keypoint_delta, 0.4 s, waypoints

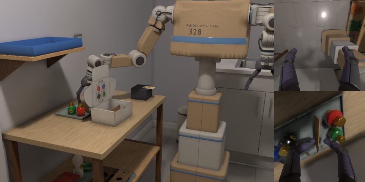R -306 507 1592, -31 95 -3, -73 -26 -63, 23, tips 0 -20 146, 0 20 147. L 588 357 1301, 0 100 0, -93 0 37, 126, tips 0 75 146, 0 -74 147. Base. Camera 574, 0 27 96, 100 0 0

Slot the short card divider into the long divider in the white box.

R500518500497498498503500504t500500500i500500500 L500500500500500500500500500 B500500500
